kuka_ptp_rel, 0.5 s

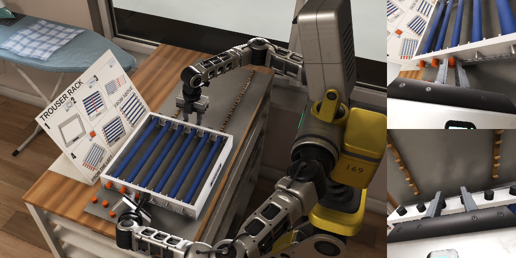R joints 90 20 -90 79 90 -90 -31, 503 -71 56, 0 0 -100, -100 1 0, 42. L joints 68 69 -81 74 150 -56 46, 531 325 56, 40 -79 -47, -76 0 -65, 17. Torso joints 380. Base. Camera 67 906 1063, 29 -65 -70, -92 -39 -2

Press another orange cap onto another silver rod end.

R: PTP_REL {A1 -0.01, A2 0.05, A3 0.01, A4 0.02, A5 0.01, A6 0.01, A7 -0.03}
R: GRIP(41.6)
L: PTP_REL {A1 -0.05, A2 -0.06, A3 0.01, A4 1.60, A5 -0.59, A6 1.46, A7 0.97}
L: GRIP(0.0)
